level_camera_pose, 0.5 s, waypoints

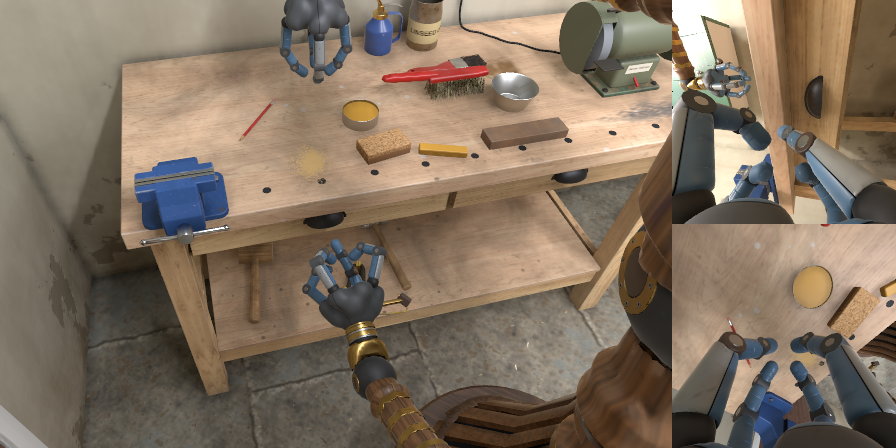R -30 646 1014, 0 100 1, 13 1 -99, 34, tips 0 -27 178, 26 0 179, 0 27 179, -26 0 179. L 17 877 706, -26 -21 94, 58 75 32, 14, tips 0 0 179, 34 0 132, 0 -34 133, -34 0 132. Camera 969, 1 75 66, 100 -2 0
R492662504500600501513501401034t500500500i500500500m500500500r500500500 L504719427474479594558575532014t500500500i500500500m500500500r500500500

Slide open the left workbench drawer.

L504725427474479594558575532014i500500501
